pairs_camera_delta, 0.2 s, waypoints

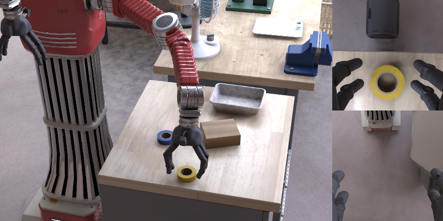R -477 -178 1832, 3 82 57, 97 12 -22, 126, tips 18 -74 147, 18 74 147, -18 74 147, -18 -74 147. L 60 185 1721, -6 95 29, -97 -13 22, 77, tips 18 47 147, 18 -46 147, -18 -46 147, -18 46 147. Camera 1171, -3 -82 -57

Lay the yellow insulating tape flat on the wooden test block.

R: position x=+0 y=+0 z=+0 rotation rx=-0.1 ry=+0.0 rz=+0.0 | L: position x=+0 y=+12 z=+8 rotation rx=+0.0 ry=+0.1 rz=+0.0 grip=-15 thumb thumb_x=+0 thumb_y=-9 thumb_z=+0 index index_x=+0 index_y=+9 index_z=+0 middle middle_x=+0 middle_y=+9 middle_z=+0 ring ring_x=+0 ring_y=-8 ring_z=+0
